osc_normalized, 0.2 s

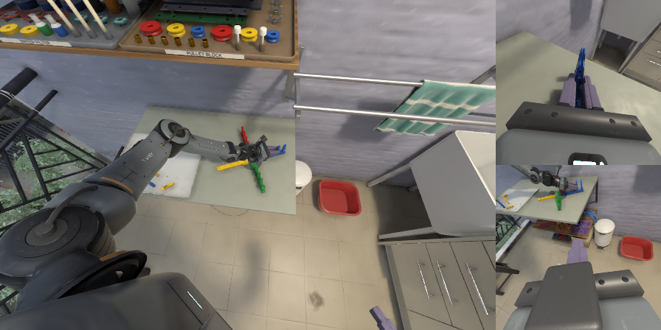R 310 -327 229, 49 76 -43, 84 -55 0, 0. L 677 224 41, 77 -47 -43, -55 -83 -7, 15. Base. Camera 209 40 807, 35 29 -89, 63 -77 0

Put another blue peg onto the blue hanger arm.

[0.000, 0.000, 0.000, 0.000, 0.000, 0.000, 1.00, -0.002, 0.002, -0.060, 0.000, 0.000, 0.000, 0.99, 0.000, 0.000, 0.000]
